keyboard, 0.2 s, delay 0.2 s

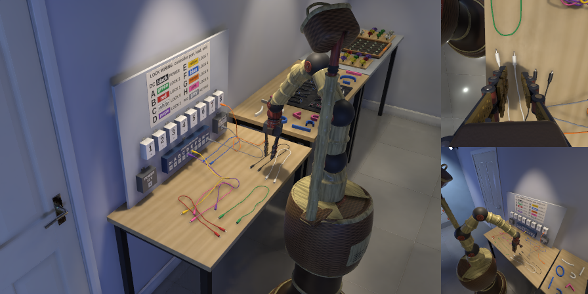R 273 1301 1986, -5 99 -10, -89 0 45, 25. Base. Camera 1453, 1 54 84, 100 -1 0

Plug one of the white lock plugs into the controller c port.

> f39 w1 q1
